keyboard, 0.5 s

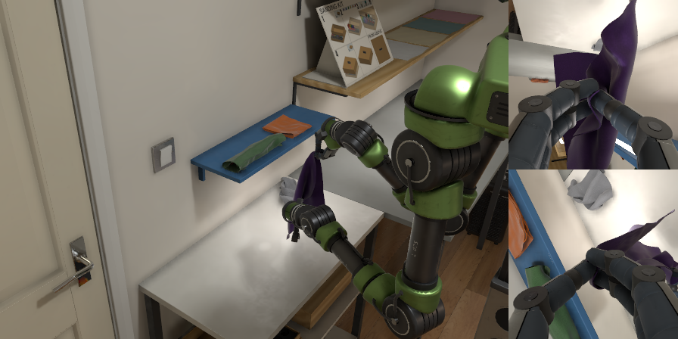R 210 723 1381, -22 79 58, 35 62 -70, 0, tips 0 -5 146, 12 2 148, -12 5 148. L 161 891 1300, 23 49 84, -96 -4 28, 0, tips 0 6 147, 12 -4 148, -12 -6 148. Camera 1093, 1 50 87, 100 -1 0

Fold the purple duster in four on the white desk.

R> d20 f11 w3 k7 e4 j9 L> a20 r24 s8 k7 e4 j6
